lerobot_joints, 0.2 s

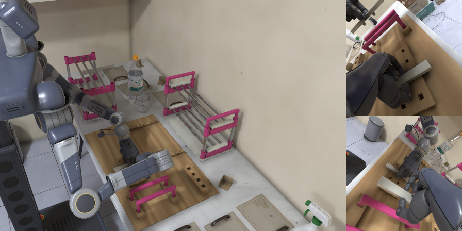R joints 82 48 -82 88 91 -93 -86, 374 -276 871, 0 11 -99, -1 99 11, 9, tips 18 30 107, 18 63 108, 6 45 63, -10 43 56, -22 42 51. L joints 19 34 -83 74 65 -46 -47, 372 -111 752, 0 -11 -99, -1 99 -11, 9, tips 18 -30 106, 18 -63 107, 6 -44 70, -10 -40 63, -21 -39 56. Torso joints 610. Base. Camera -9 -1087 1868, 43 67 -61, 87 -50 6
{"right_j1.pos": 82.3, "right_j2.pos": 48.3, "right_j3.pos": -82.5, "right_j4.pos": 88.5, "right_j5.pos": 91.1, "right_j6.pos": -92.6, "right_j7.pos": -86.3, "right_grip.pos": 9, "right_thumb_x.pos": 17.6, "right_thumb_y.pos": 29.8, "right_thumb_z.pos": 106.6, "right_index_x.pos": 17.9, "right_index_y.pos": 62.8, "right_index_z.pos": 107.5, "right_middle_x.pos": 6.2, "right_middle_y.pos": 44.7, "right_middle_z.pos": 62.5, "right_ring_x.pos": -9.8, "right_ring_y.pos": 42.6, "right_ring_z.pos": 55.8, "right_little_x.pos": -21.9, "right_little_y.pos": 41.8, "right_little_z.pos": 51.0, "left_j1.pos": 18.5, "left_j2.pos": 34.1, "left_j3.pos": -83.4, "left_j4.pos": 74.0, "left_j5.pos": 64.9, "left_j6.pos": -46.4, "left_j7.pos": -47.0, "left_grip.pos": 9, "left_thumb_x.pos": 17.5, "left_thumb_y.pos": -29.7, "left_thumb_z.pos": 106.0, "left_index_x.pos": 18.2, "left_index_y.pos": -63.0, "left_index_z.pos": 107.4, "left_middle_x.pos": 6.4, "left_middle_y.pos": -43.8, "left_middle_z.pos": 70.5, "left_ring_x.pos": -9.6, "left_ring_y.pos": -40.3, "left_ring_z.pos": 62.5, "left_little_x.pos": -20.7, "left_little_y.pos": -39.5, "left_little_z.pos": 56.0, "t1.pos": 610.0, "forward.pos": 0.0, "left.pos": 0.0, "turn_left.pos": 0.0}

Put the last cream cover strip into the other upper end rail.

{"right_j1.pos": 82.3, "right_j2.pos": 48.4, "right_j3.pos": -82.5, "right_j4.pos": 88.5, "right_j5.pos": 91.1, "right_j6.pos": -92.6, "right_j7.pos": -86.3, "right_grip.pos": 0, "right_thumb_x.pos": 17.4, "right_thumb_y.pos": 33.7, "right_thumb_z.pos": 104.3, "right_index_x.pos": 18.6, "right_index_y.pos": 57.3, "right_index_z.pos": 105.4, "right_middle_x.pos": 6.2, "right_middle_y.pos": 44.7, "right_middle_z.pos": 62.4, "right_ring_x.pos": -9.9, "right_ring_y.pos": 42.1, "right_ring_z.pos": 56.0, "right_little_x.pos": -21.6, "right_little_y.pos": 41.8, "right_little_z.pos": 51.1, "left_j1.pos": 18.5, "left_j2.pos": 34.1, "left_j3.pos": -83.4, "left_j4.pos": 73.9, "left_j5.pos": 64.9, "left_j6.pos": -46.4, "left_j7.pos": -47.0, "left_grip.pos": 0, "left_thumb_x.pos": 18.1, "left_thumb_y.pos": -34.2, "left_thumb_z.pos": 104.7, "left_index_x.pos": 18.9, "left_index_y.pos": -58.0, "left_index_z.pos": 105.9, "left_middle_x.pos": 6.4, "left_middle_y.pos": -43.8, "left_middle_z.pos": 67.5, "left_ring_x.pos": -9.6, "left_ring_y.pos": -40.3, "left_ring_z.pos": 59.9, "left_little_x.pos": -20.3, "left_little_y.pos": -39.3, "left_little_z.pos": 53.9, "t1.pos": 610.0, "forward.pos": 0.0, "left.pos": 0.0, "turn_left.pos": 0.0}
